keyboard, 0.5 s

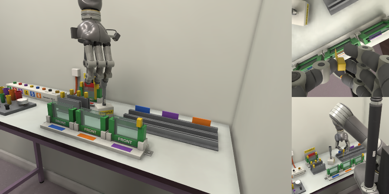R -165 117 571, 7 99 -9, 62 -11 -78, 11, tips 0 -17 175, 30 14 177, 0 17 178, -30 14 177. Camera 328, 2 30 95, 100 -7 0

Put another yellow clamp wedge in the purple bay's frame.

> d71 f2 s70 e50 x11
